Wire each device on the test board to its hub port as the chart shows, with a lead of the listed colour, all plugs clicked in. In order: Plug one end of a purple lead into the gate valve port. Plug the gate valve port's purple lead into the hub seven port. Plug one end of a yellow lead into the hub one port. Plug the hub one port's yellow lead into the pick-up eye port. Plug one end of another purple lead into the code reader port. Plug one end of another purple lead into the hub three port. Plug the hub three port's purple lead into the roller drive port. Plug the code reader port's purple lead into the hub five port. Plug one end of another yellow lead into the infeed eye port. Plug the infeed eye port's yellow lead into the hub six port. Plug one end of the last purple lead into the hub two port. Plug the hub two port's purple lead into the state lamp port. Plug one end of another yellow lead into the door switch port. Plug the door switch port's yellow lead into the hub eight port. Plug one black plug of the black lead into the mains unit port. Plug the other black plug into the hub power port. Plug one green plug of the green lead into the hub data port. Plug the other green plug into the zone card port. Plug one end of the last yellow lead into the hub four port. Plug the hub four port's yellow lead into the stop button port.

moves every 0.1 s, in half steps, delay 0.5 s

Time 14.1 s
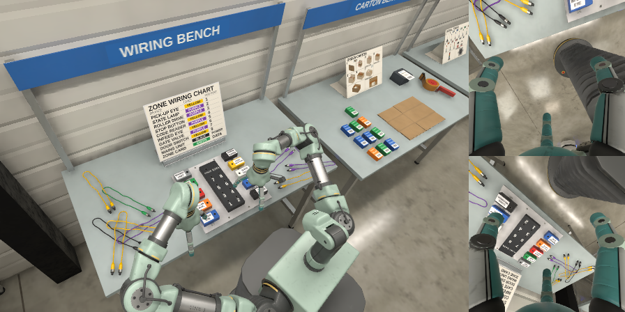C551 R542754411500600500429500430142t500418647i571541647m429541647e592717454 L479750362500600500571500571142t500582647i571459647m429459647e457711299

R502498499 L502498499
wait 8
Rt500501500i499500500m501500500 Lt500499500i499501500m501500500
Rt500509500i492496500m508496500 Lt500491500i492505500m508505500
Rt500512500i490494500m510494500 L504498498t500488500i490506500m510506500
R504500498t500511500i491494500m509494500 Lt500489500i490505500m510506500
Rt500508499i491495499m509495499 Lt500492500i490505500m509505500
Rt500506500i491495500m509495500 Lt500494500i490505500m510506500
Rt500505500i491495500m509495500 Lt500495500i491506500m510506500
Rt500506500i490494500m510494500 Lt500495500i491506500m510505500
Rt500507500i490494500m510494500 Lt500493500i490506500m510506500
Rt500508500i490494500m510494500 Lt500492500i490506500m510506500
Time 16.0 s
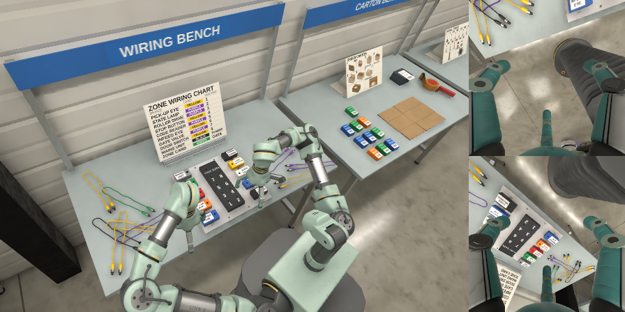C551 R542754411500600500429500430122t500431647i560535647m440535647e592717454 L479750362500600500571500571122t500569647i560465647m440465647e457711299

Rt500508500i496498500m504498500 Lt500491500i490506500m510506500
Rt500508500i496498500m504498500 Lt500492500i490506500m510506500
Rt500508500i497498500m503498500 Lt500492500i489506500m510506500
Rt500503500i500499500m501500500 Lt500492500i489506500m511506500
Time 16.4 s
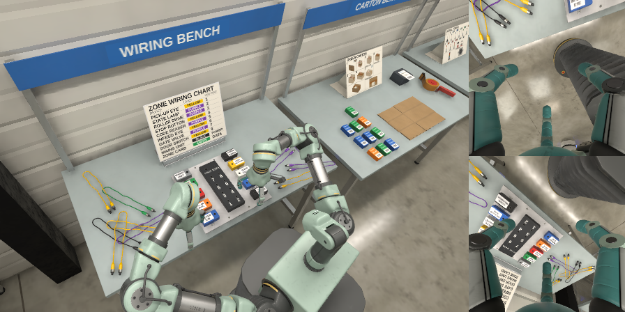C551 R542754411500600500429500430103t500437647i550529647m450529647e592718455 L479750362500600500571500571103t500563647i550471647m450471647e457711299

Rt500503500i491495499m509495499 Lt500489500i489506500m511506500
Rt500504500i498499500m501499500 Lt500488500i490506500m510506500
Rt500507499i492496499m507495499 Lt500488500i495503500m505503500
Rt500514498i486492497m514492497 Lt500487500i496502500m504502500
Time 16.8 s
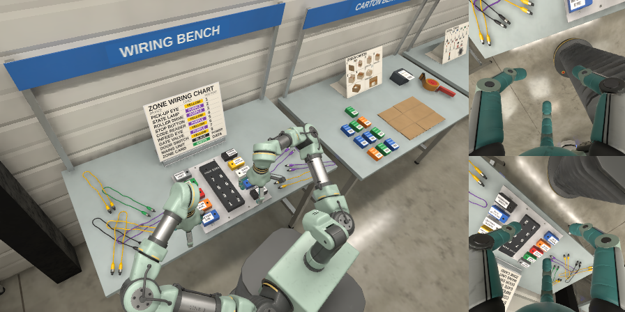C551 R542754411500600500429500430082t500448647i542524647m458524647e593718455 L479750362500600500571500571074t500552647i537479647m464479647e457711299

Rt500501500i503502500m498501500 Lt500496499i497501499m503502499
Rt500496501i507504501 Lt500495498i491505497m509505497
Lt500495500i499500500m501500500
Lt500494499i495503498m505503498
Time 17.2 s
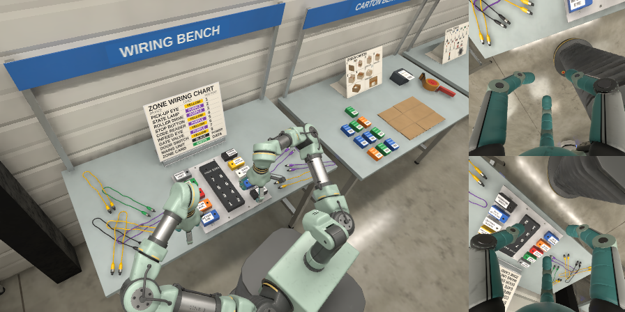C551 R542754411500600500429500430071t500454647i537521647m463521647e593718455 L479750362500600500571500571047t500539647i524486647m476486647e457711299

Rm498501500 Lt500489497i489506495m511506495
Lt500499500i501500500m499500500
L502500499i506497502m494496502
R501500497 Lt500504502
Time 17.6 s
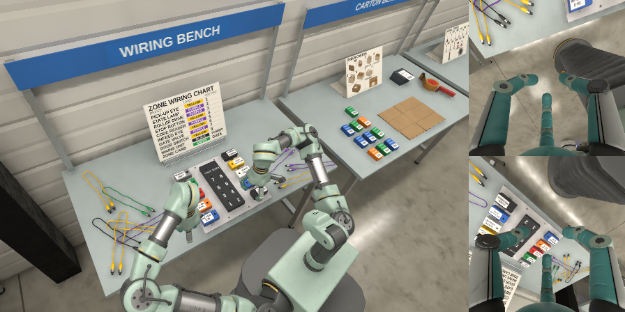C551 R542754411500600500429500430069t500457647i536521647m464521646e593718455 L479750362500600500571500571032t500530646i518489646m482489646e457711299

Li505497502m495497502
hold
hold
R504498498
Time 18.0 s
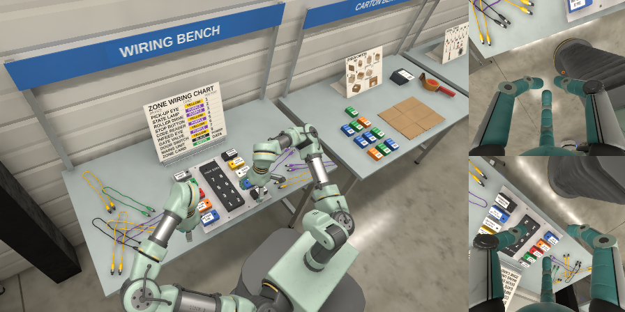C551 R542754411500600500429500430073t500455647i539522647m462522646e593718455 L479750362500600500571500571021t500522645i514492644m486492644e457711299

L504498498
hold
R506496498
R506496498
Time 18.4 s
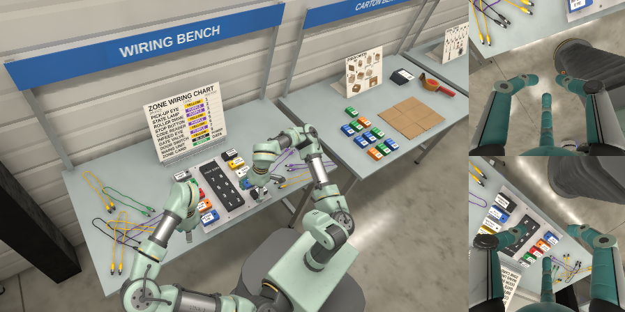C551 R542755411500600500429500430073t500455647i539522647m461522646e592718455 L479750362500600500571500571034t500525646i521488647m479487647e457711299

hold
hold
R504496498
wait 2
B501498499
B502491497
B505480494
B509468490
B512457486
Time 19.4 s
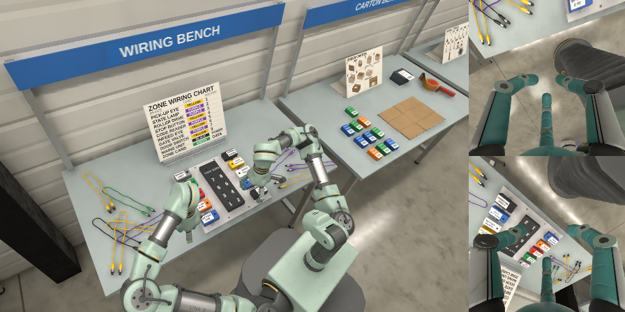C551 R543754411500600500429500429073t500455647i539522647m461522646e593717455 L479750362500600500571500571034t500525646i521488647m479487647e457711299

B514447483
B515439480
B517434479
B517432478
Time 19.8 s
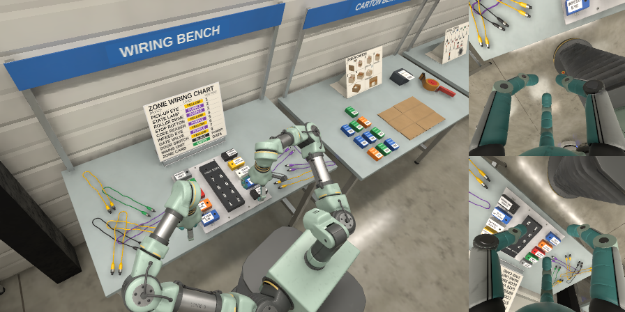C551 R545754414500600500428501430073t500455647i539522647m461522646e596717458 L481750366501600501571499570034t500525646i521488647m479487647e458711303

B517431478
B517432477
B517435478
B515441480
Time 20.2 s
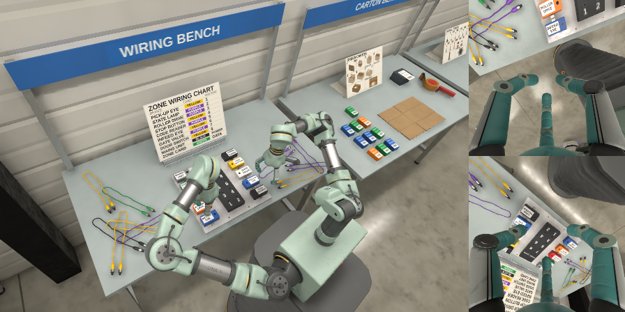C551 R565755441500600499424500435073t500455647i539522647m461522646e618718480 L498750396500600500575500566034t500525646i521488647m479487647e472711335

B513448483
B511458487
B509468490
B505480494
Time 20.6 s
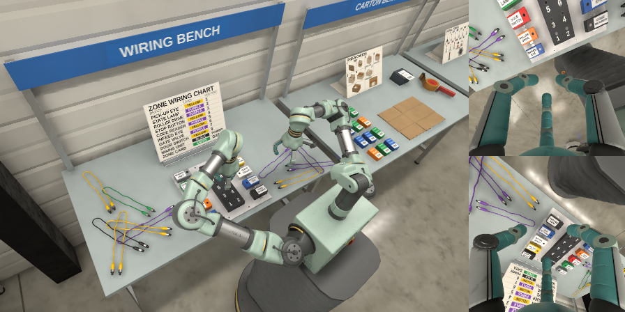C551 R587754465500600500421500439073t500455647i539522647m461522646e641717502 L517750425500600500579500561034t500525646i521488647m479487647e487711365

hold
hold
hold
hold
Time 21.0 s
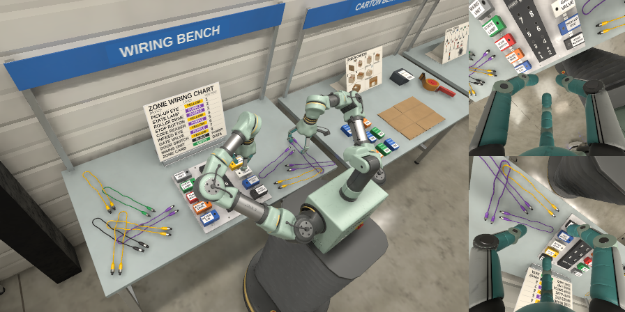C551 R602755482500600499418499443073t500455647i539522647m461522646e658717515 L532750444500600500582500558034t500525646i521488647m479487647e498711384

hold
hold
hold
hold
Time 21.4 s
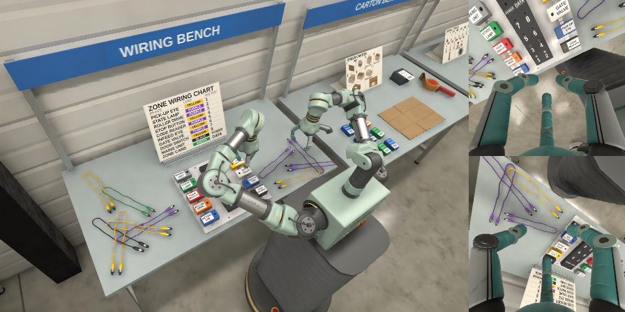C551 R603754482500600500418500443073t500455647i539522647m461522646e660717517 L532750445500600500582500558034t500525646i521488647m479487647e499711386

hold
hold
hold
hold
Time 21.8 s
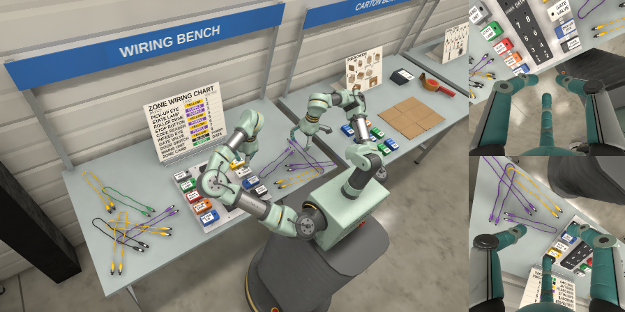C551 R603754483500600500418500443073t500455647i539522647m461522646e660717517 L532750446500600500582500557034t500525646i521488647m479487647e499711387

hold
R503508501500498500500
R502522504500492500500
R500558511500482500500
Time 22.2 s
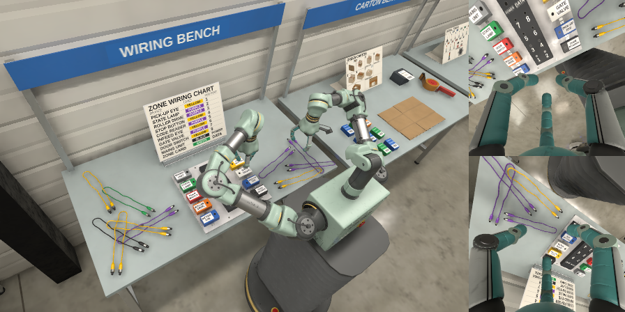C551 R603754482500600500418500443073t500455647i539522647m461522646e660718517 L532750446500600500582500558034t500525646i521488647m479487647e499711387

R500594520500470500500
R498630527500460500500
R499652533501452502500
R499664533501448502500
R499668535501446502500
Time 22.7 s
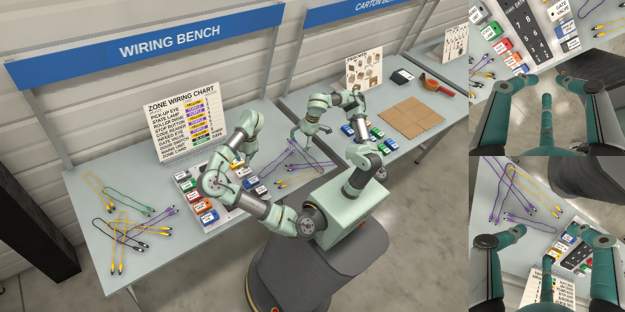C551 R603756483500600500419500441073t500455647i539522647m461522646e660719518 L532750446500600500582500558034t500525646i521488647m479487647e499711387

R499670533500446500500
R499668533500446500500
R498658531500450500500
R499640529501456502500
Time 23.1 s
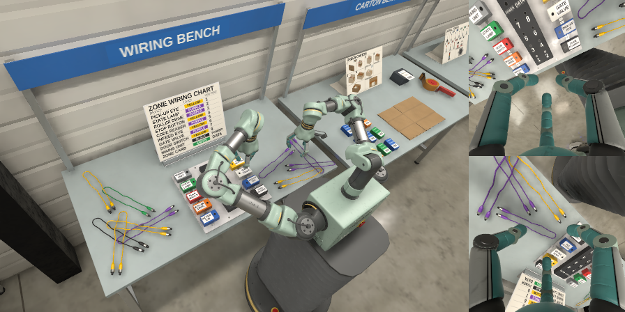C551 R602775487500600500433500426073t500455647i539522647m461522646e663733521 L532750446500600500582500558034t500525646i521488647m479487647e499711387

R500604522503468501500
R501566513503478501500
hold
hold
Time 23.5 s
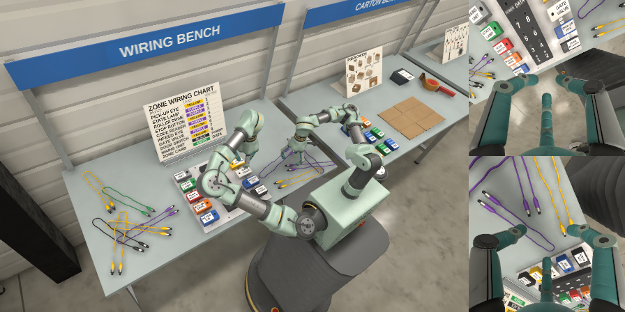C551 R602802493500600499456500410073t500455647i539522647m461522646e665748522 L532750446500600500582500558034t500525646i521488647m479487647e499711387

R502502499
hold
hold
hold
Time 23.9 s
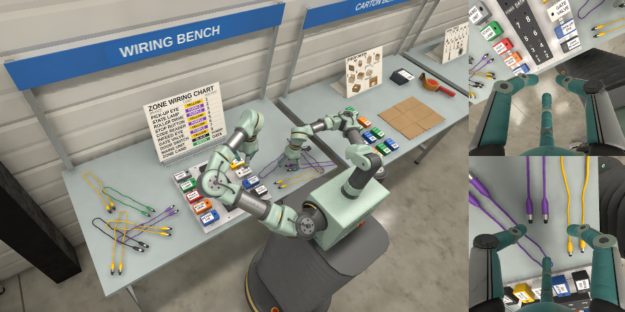C551 R602818496500600500473500404073t500455647i539522647m461522646e667755522 L532750446500600500582500558034t500525646i521488647m479487647e499711387

hold
hold
R499496498
hold
hold
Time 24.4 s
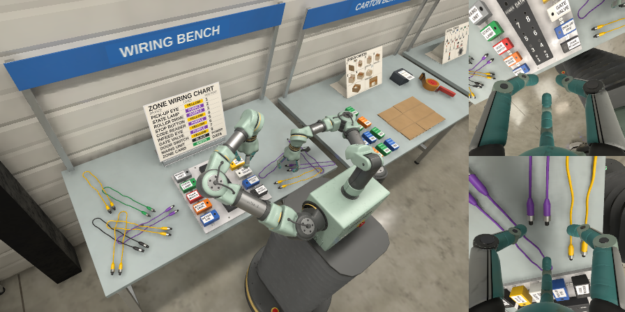C551 R602819497500600500474500403073t500455647i539522647m461522646e667755522 L532750446500600500582500558034t500525646i521488647m479487647e499711387

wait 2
R505500496
R510504492
R521514483
R531526474
R532536474
R528542478
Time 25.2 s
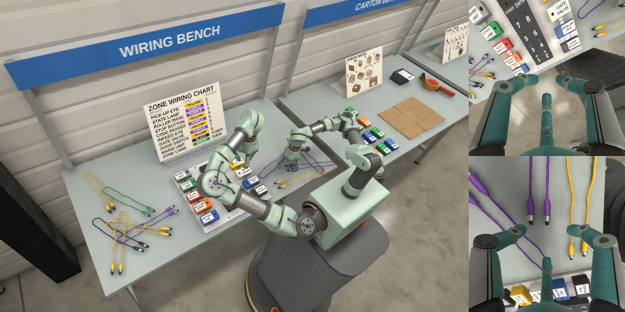C551 R601819497500600500474500403073t500455647i539522647m461522646e666755522 L532750446500600500582500558034t500525646i521488647m479487647e499711387

R518542486
R510538492
R504528500
R502518510
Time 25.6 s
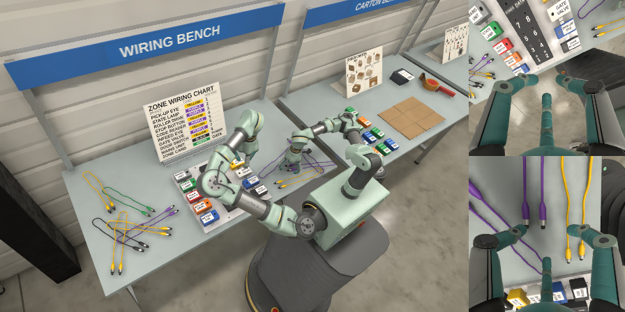C551 R605822494500600500474500403073t500455647i539522647m461522646e669758522 L532750446500600500582500558034t500525646i521488647m479487647e499711387

R502508521
R501502528
R500498526
R500496520
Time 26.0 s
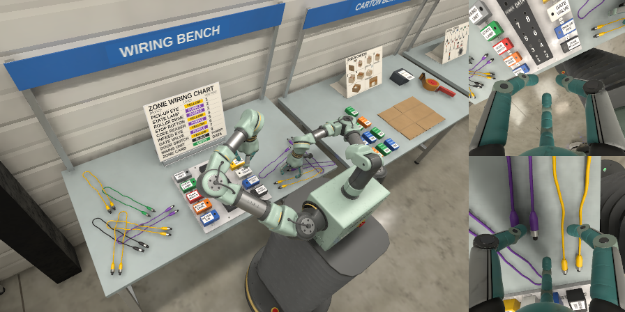C551 R607828492500600500474500403073t500455647i539522647m461522646e670761521 L532750446500600500582500558034t500525646i521488647m479487647e499711387

R500496511
hold
R503498501
hold
